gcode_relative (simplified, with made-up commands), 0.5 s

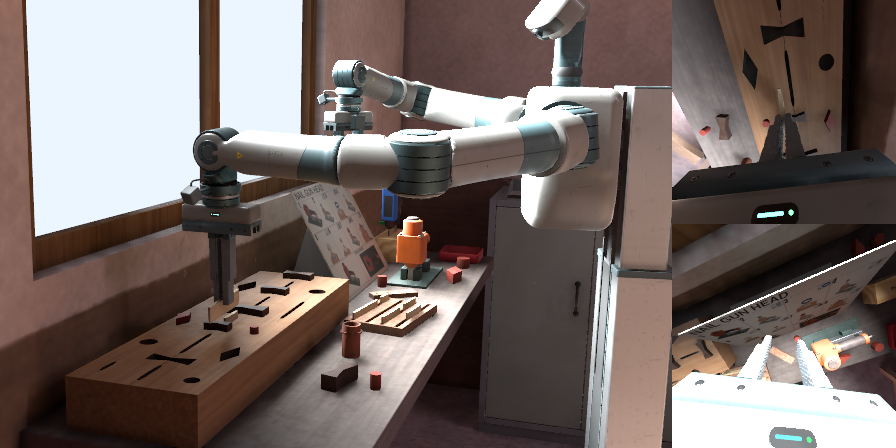R 559 -241 290, 0 0 -100, -64 -77 0, 47. L 681 505 154, -1 -5 -100, 98 -18 0, 6. Base. Camera 302 1882 528, 13 -98 -17, -99 -14 2

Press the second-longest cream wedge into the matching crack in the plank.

T1 G91 G1 X0.1 Y0.3 Z0.0
T2 G91 G1 X21.1 Y37.1 Z-27.4 A-0.2 B0.3 C0.8 S0.0
